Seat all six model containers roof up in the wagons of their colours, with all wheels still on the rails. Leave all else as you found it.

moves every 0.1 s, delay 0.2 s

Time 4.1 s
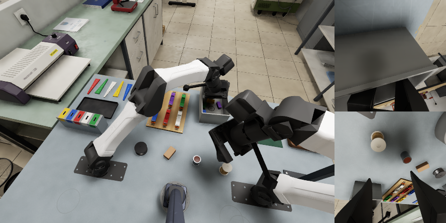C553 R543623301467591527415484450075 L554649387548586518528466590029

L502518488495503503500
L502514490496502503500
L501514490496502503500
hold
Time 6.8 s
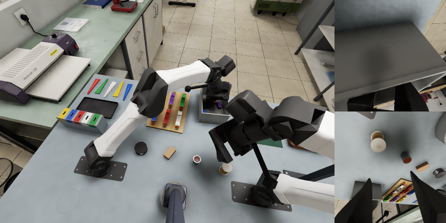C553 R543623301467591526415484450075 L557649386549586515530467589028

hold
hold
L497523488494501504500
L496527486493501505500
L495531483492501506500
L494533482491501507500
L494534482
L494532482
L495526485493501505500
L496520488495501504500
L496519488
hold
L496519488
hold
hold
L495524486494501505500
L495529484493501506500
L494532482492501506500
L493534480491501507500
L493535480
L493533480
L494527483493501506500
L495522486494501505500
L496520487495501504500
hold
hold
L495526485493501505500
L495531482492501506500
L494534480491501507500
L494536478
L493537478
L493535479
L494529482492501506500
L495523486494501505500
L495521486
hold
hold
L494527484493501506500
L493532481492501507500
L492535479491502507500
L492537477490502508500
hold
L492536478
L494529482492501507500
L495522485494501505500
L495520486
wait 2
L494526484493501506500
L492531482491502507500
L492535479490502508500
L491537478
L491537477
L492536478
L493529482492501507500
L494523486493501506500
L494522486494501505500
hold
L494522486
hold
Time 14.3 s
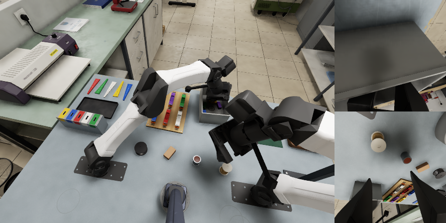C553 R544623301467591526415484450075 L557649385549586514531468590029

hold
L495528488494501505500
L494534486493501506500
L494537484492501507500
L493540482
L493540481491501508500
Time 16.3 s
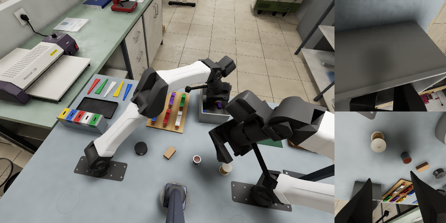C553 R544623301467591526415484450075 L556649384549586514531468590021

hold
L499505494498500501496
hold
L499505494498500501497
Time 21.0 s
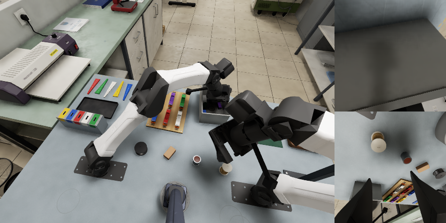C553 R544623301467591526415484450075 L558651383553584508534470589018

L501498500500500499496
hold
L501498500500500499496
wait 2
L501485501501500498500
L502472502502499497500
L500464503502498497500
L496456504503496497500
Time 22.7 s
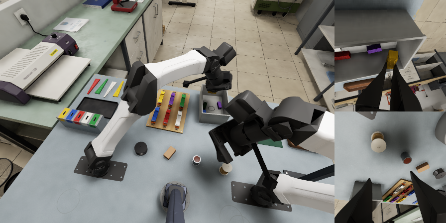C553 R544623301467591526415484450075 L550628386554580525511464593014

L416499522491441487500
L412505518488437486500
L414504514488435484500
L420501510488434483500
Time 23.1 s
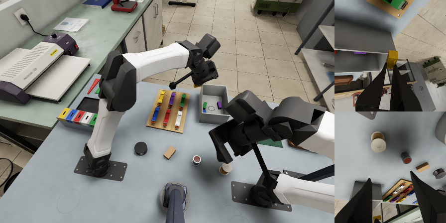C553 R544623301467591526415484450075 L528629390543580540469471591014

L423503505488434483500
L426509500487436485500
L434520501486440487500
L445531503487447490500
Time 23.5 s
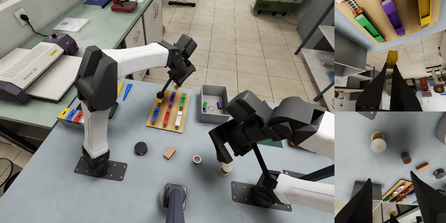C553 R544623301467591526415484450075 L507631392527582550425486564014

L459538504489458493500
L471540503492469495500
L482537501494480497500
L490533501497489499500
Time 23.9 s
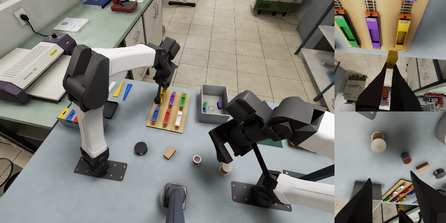C553 R544623301467591526415484450075 L493639392513587548405497530014

L496526501498494500500
L498518502
L500508503500498500500
L501500503501499499500
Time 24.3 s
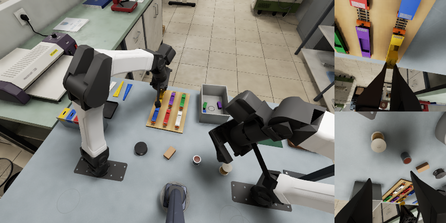C553 R544623301467591526415484450075 L491645392510588546403499522014

L501499502
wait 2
L499501501500500504500
L498503501500500507500
L499503502500500510500
L499503504500500511500
L501503503500500509500
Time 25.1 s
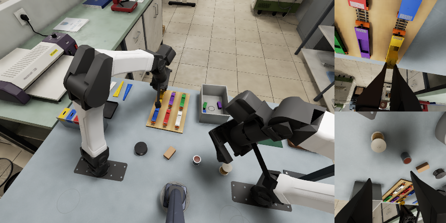C553 R544623301467591526415484450075 L491645392509588547403498522014

L500503502
L499501501500500504500
L498499501500500502500
L499498501
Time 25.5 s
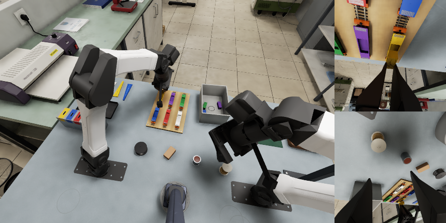C553 R544623301467591526415484450075 L492645393505588547403493523014

hold
hold
L497499498499501502500
L496499497498502502500
L497498498499502501500
L499497500500501500500
L501497501
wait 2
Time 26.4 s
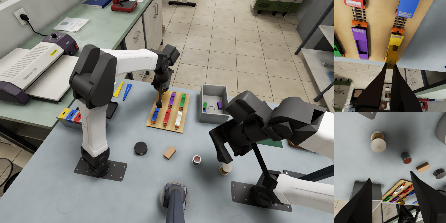C553 R544623301467591526415484450075 L491645392504588547403492523014

L500506500499500501500
L498515499497500502500
L498518498496500503500
L497521498495500503500
L497522497495500504500
L498519498
L498514498
L499510499
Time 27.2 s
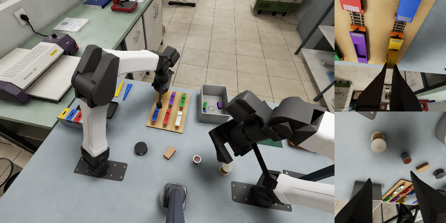C553 R544623301467591526415484450075 L490648392502589545403491523014

L500505500499500501500
L500501500500500500500
L500500501
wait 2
L500500501500500500519
hold
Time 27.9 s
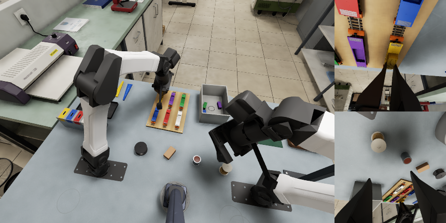C553 R544623301467591526415484450075 L490649392502590544403491523014

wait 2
L501493500501501500500
L502480498502502499500
L505467498503504498500
L509453498505507497500
L520446501507512496500
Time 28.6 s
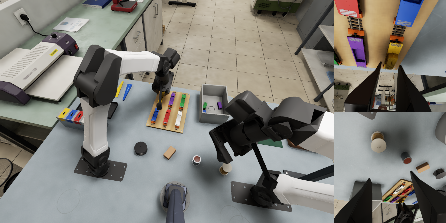C553 R544623301467591526415484450075 L490649392502590544403491523033

L535449505509519495500
L551459503509527496518
L566471496508537497500
L579481488507545498500
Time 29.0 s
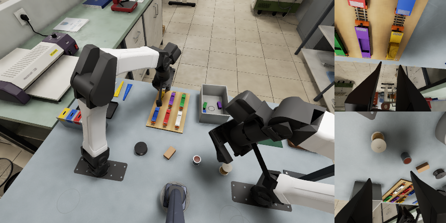C553 R544623301467591526415484450075 L494639393507587548405491529033

L589489483506551498500
L594499480504554497500
L592505478501554497500
L588506477499552495500
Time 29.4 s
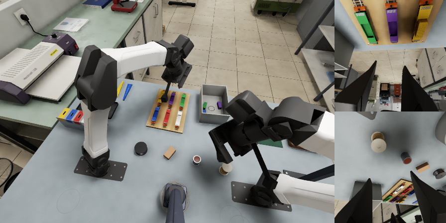C553 R544623301467591526415484450075 L513632390526584549420491559051

L584505477498549493500
L578503474497546491500
L572504470496543490500
L564506469495539490500
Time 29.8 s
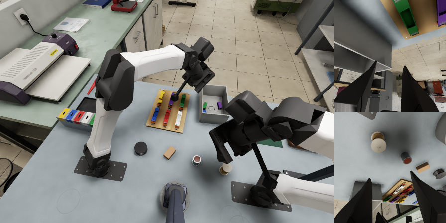C553 R544623301467591526415484450075 L536632386547581534450492586051

L556508470494534491500
L544509475494528492500
L532509481495521494500
L520509486496515496500
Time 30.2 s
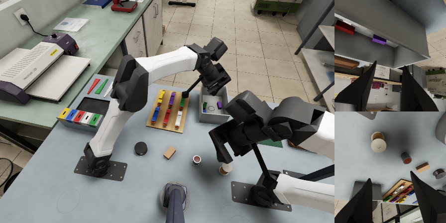C553 R544623301467591526415484450075 L554631380563576516478497598051

hold
L506504495498506499500
L503500498499503499500
L502498500500501499500
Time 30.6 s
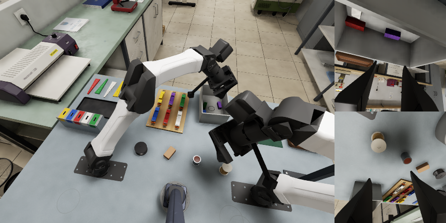C553 R544623301467591526415484450075 L560632377568573506491500600051

L501499501
hold
L501500500
hold
L505504500501502499500
L511511501502504496500
L515524502503505495500
L517540502504507494500
L515553501503507496500
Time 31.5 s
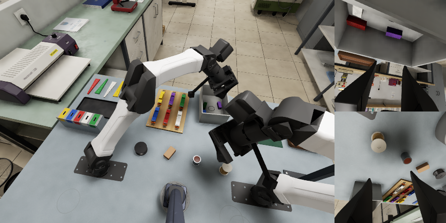C553 R544623301467591526415484450075 L560631378569572506492500600051

L512557499501506498500
L513548500
L515536502
L512529500500503499500
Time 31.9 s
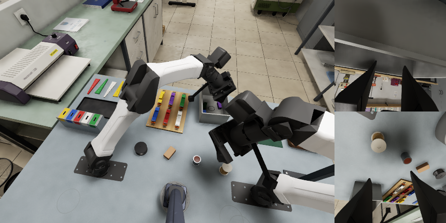C553 R544623301467591526415484450075 L562642378570571505495498600051

L507527497498503502500
L504526495497503503500
L503524495497503503500
L503520496
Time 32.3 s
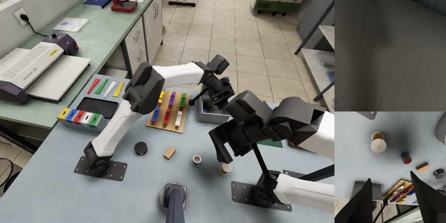C553 R544623301467591526415484450075 L564648378571571504496498600051

L503514496
L503506497499502501500
L503499499500501500500
L503496500
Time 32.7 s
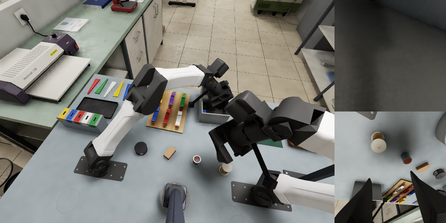C553 R544623301467591526415484450075 L564653378569572503496500600051

hold
L502499499500501500500
hold
L501502498
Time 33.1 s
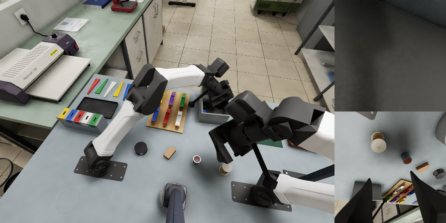C553 R544623301467591526415484450075 L564651379570572503496499600051

hold
L499502495498501501500
L497502491496502501500
L497501491
L499499495498501500500
L501499498499501500500
L501499500
hold
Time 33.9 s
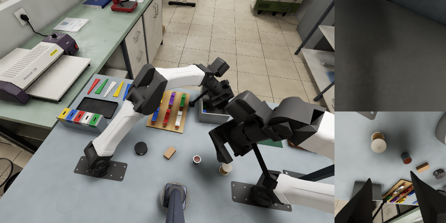C553 R544623301467591526415484450075 L564651378570572502496500600051

hold
L502498500500500499500
L502497501500500499496
hold
L502497501500500499496
hold
L502497500500500499496
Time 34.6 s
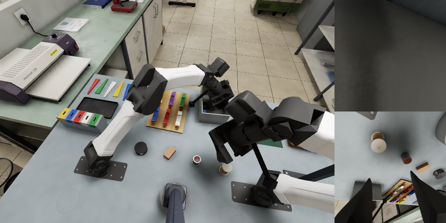C553 R544623301467591526415484450075 L564651379570572503496500600047

hold
L502497500500500499496
hold
L502497501500500499496
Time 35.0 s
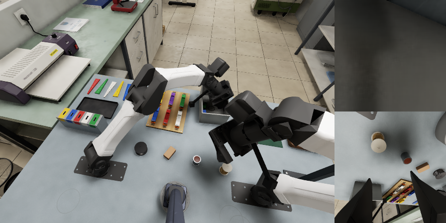C553 R544623301467591526415484450075 L564651379570572503496500600039

hold
L502497501500500499496
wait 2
L499481500501501498500
L495465500501502498500
L486453499501503499500
L476440499501503500500
L465427504503504499500
L455419513506504497500
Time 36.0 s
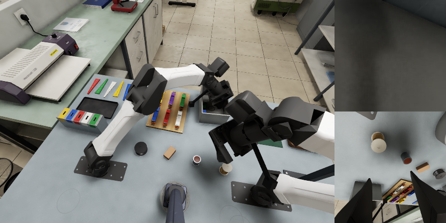C553 R544623301467591526415484450075 L562649378568573501497501600037

L445422521509504495500
L435435523511505494500
L422462517509508498500
L413489508505512502500
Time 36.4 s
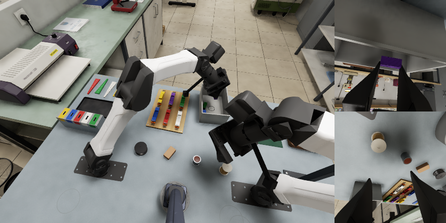C553 R544623301467591526415484450075 L551629383571570506498494600037

L411507502502518502500
L411519498500522501500
L417531495496523500500
L428539494493522497500
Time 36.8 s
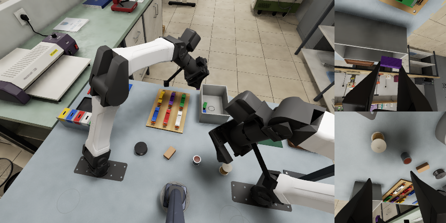C553 R544623301467591526415484450075 L527629388570572504504491600037

L447540495494519495500
L466537496496515494500
L482533496
L493531494497508496500
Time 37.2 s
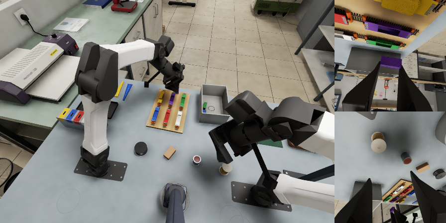C553 R544623301467591526415484450075 L509637389569572493515495599037

L498526493
L500519495
L501509498499502499500
L502502500501501499500
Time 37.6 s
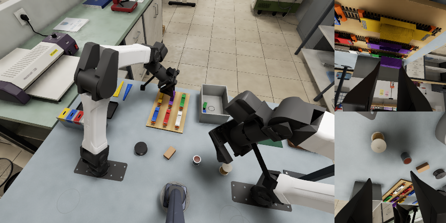C553 R544623301467591526415484450075 L506644388570570487522497598037

L501500500
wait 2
L496502499500501502500
L493503498500501504500
L495502499500500503500
L498501500500500501500
L500500501
L501499502501500500500
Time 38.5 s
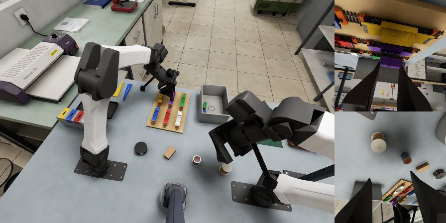C553 R544623301467591526415484450075 L505644387569571486522497597037

hold
hold
L498501503501499501500
L497501504501498502500
L498500503501499501500
L500499502501500500500
L501499501
hold
hold
L499500503501499501500
L497500503501498502500
L498499503501498501500
L499498502501499500500
hold
L500498501501500499500
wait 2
L499508499498500501500
L498517498496500502500
L498521497495500502500
L499523497494500503500
L499524497
L499520497495500502500
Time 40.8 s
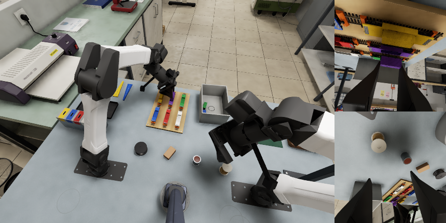C553 R544623301467591526415484450075 L505645387569571486522498598037

L499514498
L499509499
L500505499499500500500
L500501500
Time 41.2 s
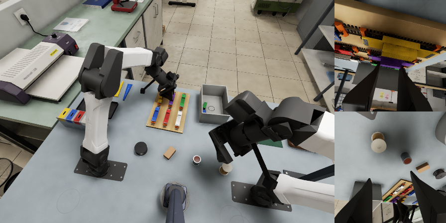C553 R544623301467591526415484450075 L505649387568572484522501598037

L500500500500500500500
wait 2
R492493507499501504460 L500501500500500500519
R485487514497504507460 L500498500
R479484527492510509460 L499487499501500500500
R474482543488517512470 L498473499502499501500
R473483563486524514500 L493459496503497504500
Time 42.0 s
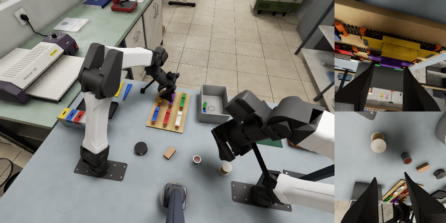C553 R543623303467591525414482452035 L505649387568572484522501598056

R474488579486528515500 L487446494505495508500
R478492591488531515500 L475440491508490515500
R483495600492532515500 L462443486509485521496
R492498605497533513500 L445450479510477528500
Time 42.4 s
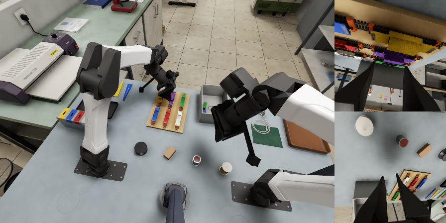C553 R539621317466592521408473473023 L503644386566574484521502598056

R502501607502534510500 L429459474511468532500
R508504607505534508500 L419469469511460531500
R512507605508533507500 L414477466511455528500
R513509597511530505500 L419481467511454522500
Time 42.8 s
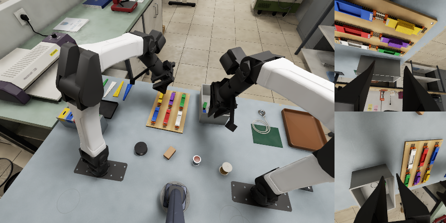C553 R539622347466590527407464505023 L491628381551586506503492600056

R514510589512528504500 L427484469511456516496
R513509576512524502500 L439488472510462510500
R511507565512521502500 L450493475508468506496
R508503552511517501500 L462496481507475503500
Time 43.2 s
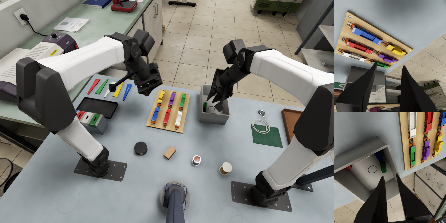C553 R542626368471587539412460525023 L472623371530591528471481594048

R506501540 L473498487505481501496
hold
R502497519 L489500498503491500500
R501497511503503500500
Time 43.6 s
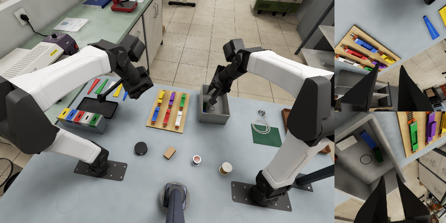C553 R544628377476585548415458532023 L463622366522591536455476586040

R501498505 L496500501
R501498503501501500500
hold
hold
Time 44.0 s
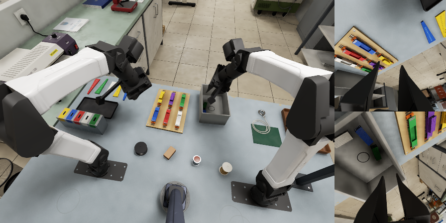C553 R544628378476584549416457533023 L462622365520591537453476585040

R502508506502501500503
R503518510504500500500
R503531512505500501500
R503544511506501501500
R500551507
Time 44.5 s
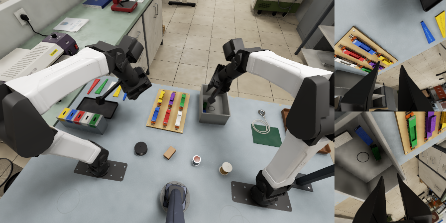C553 R544628379476583550416456532026 L462622366520591537453476585040

R495551504
R494543503503500501500
R495533503502500501500
R497522503
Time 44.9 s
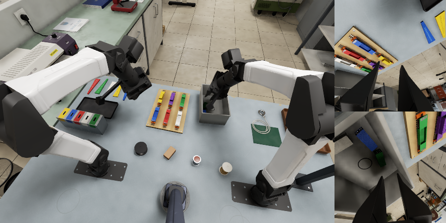C553 R544640378476582551416456532026 L462622366520591537453476585040

R498513503501501501500
R499505503501501500500
R499500502501500500500
R500500501
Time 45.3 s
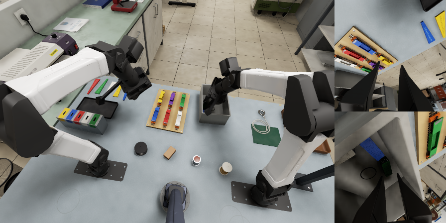C553 R543645379475581553416455531026 L462622366520591537453476585040

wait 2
R498503500498500500500
R497505498496500500500
R498508498
R498510498495501499500
R498513499495501498500
R498513500495501498500
R498512501
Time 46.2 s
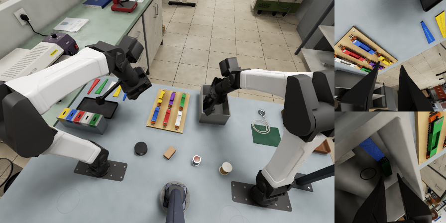C553 R543646379475582552416455531026 L462622366520591537453476585040

R498510501496501498500
hold
hold
R499502502499501499500
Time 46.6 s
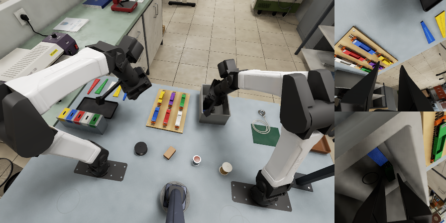C553 R543649378476584549416457533026 L462622366520591537453476585040

R499500501500501500500
R499499501
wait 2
R499499501500500500500
R500499501500500500496
hold
R500499501500500500496
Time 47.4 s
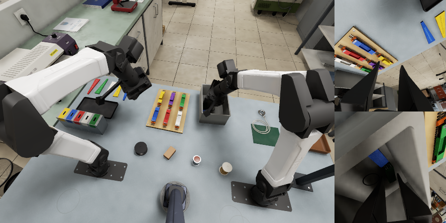C553 R543649378477584549416457533022 L462622366520591537452476585040

hold
R499499500500500500496
hold
R500500500500500500496
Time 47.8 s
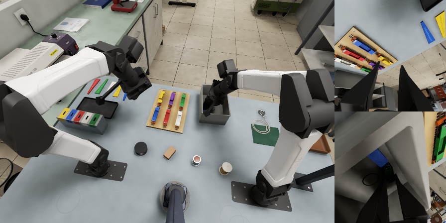C553 R543649378476584549416457533016 L462622366520591537452476585040

hold
R500501499500500500496
hold
R500501499
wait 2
R501489499501500499500
R503478498502499498500
R505466495502499496500
R507455492502498494500
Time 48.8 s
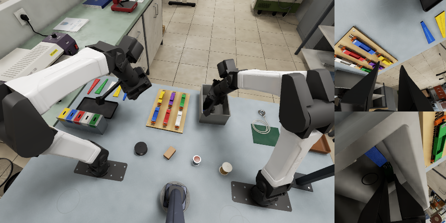C553 R543648378476584549416457533015 L462622366520591537452476585040

R509446491502497489505
R508439493504496486500
R501444497503496485500
R493457500501496484500
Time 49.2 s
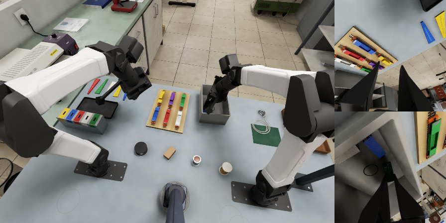C553 R544639378479584550414460532014 L462622366520591537452476585040

R480472503498496485500
R467487505495497486500
R452505508492497486500
R442521510489497486500
